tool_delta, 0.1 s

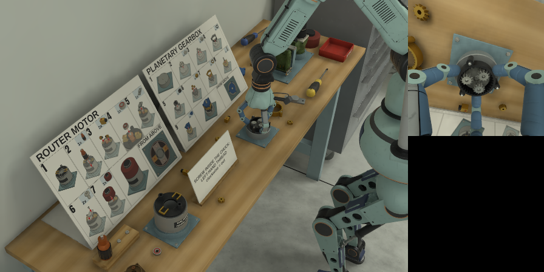R 181 1044 1259, 2 100 0, -73 1 -68, 57, tips 0 -36 141, 32 19 140, -31 19 139. Base. Camera 1086, 0 66 75, 100 0 0

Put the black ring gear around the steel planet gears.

R500500498500500500502t500499503i501501503m499501503 B500500500
